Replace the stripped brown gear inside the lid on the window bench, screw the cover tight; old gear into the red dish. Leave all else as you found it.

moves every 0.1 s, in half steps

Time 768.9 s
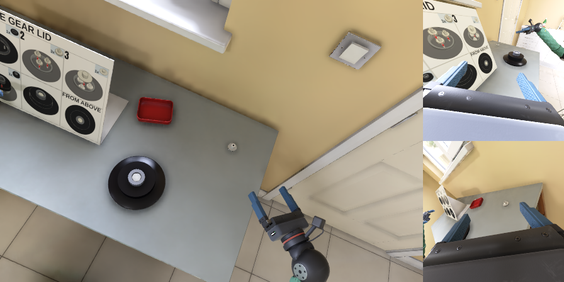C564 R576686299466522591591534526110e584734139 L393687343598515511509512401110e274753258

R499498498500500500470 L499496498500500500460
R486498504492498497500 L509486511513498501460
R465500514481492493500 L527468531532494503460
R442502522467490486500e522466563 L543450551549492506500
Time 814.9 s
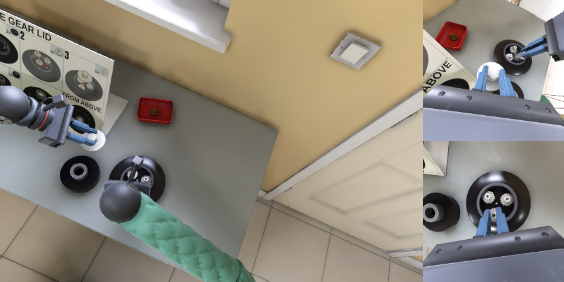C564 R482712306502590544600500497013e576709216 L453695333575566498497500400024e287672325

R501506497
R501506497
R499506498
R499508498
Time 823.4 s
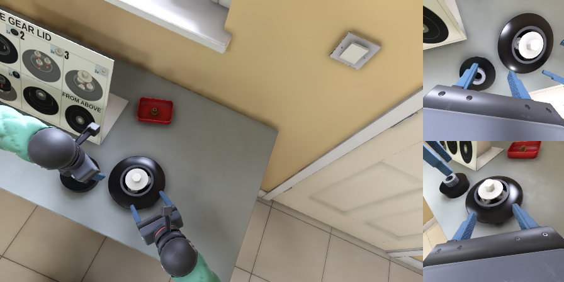C564 R493714295459555573587500549080e590722161 L452703314515598513570499428066e327672347

L430520501473464528500e469504490
L453532499481476517500e476514491
L478536499491488509500e487518495
L495520498
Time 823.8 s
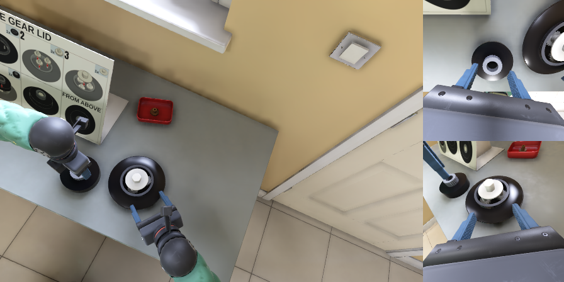C564 R493714295459555573587500549080e590722161 L442709315500600500582500443066e321673344

hold
L500498496
hold
hold
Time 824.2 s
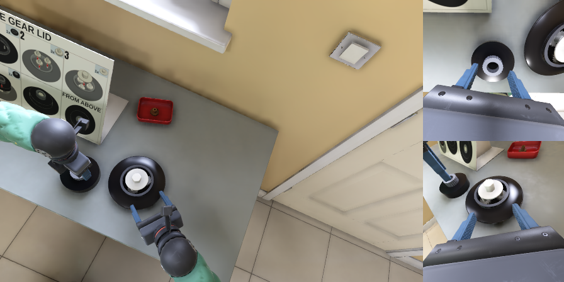C564 R493714295459555573587500549080e590722161 L442710314500600500582500443066e321674344

hold
hold
L501496497
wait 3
L499512498
L497528499
L498532501
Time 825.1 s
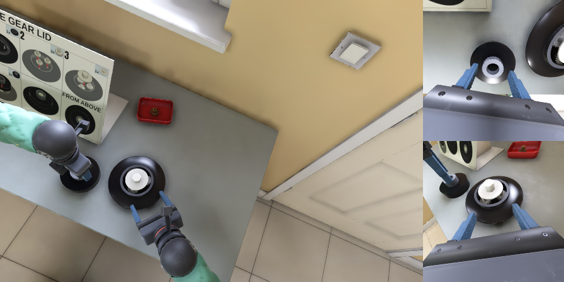C564 R493714295459555573587500549080e590722161 L442714314500600500582500443066e321675344

L500528500
L501516497
hold
hold
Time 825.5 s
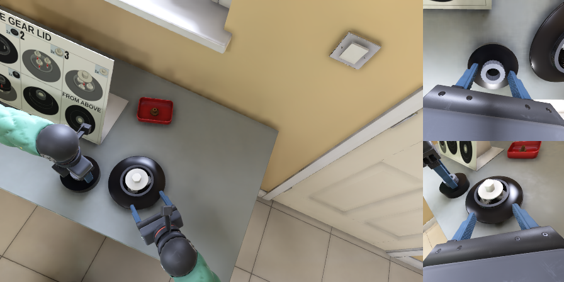C564 R493714295459555573587500549080e590722161 L442718315500600500582500443066e320677344

L499498498500500500460
L499498498500500500460
L499496498500500500460
L499496498500500500460
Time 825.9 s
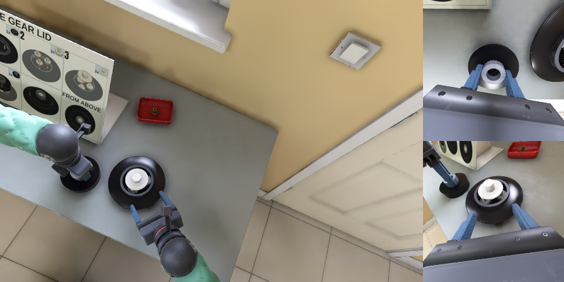C564 R493714295459555573587500549080e590722161 L441718315500600500582500443047e320677344

L499496498500500500490
L501498497500500500490
L501498497502500499490
hold
L499496498500500500500
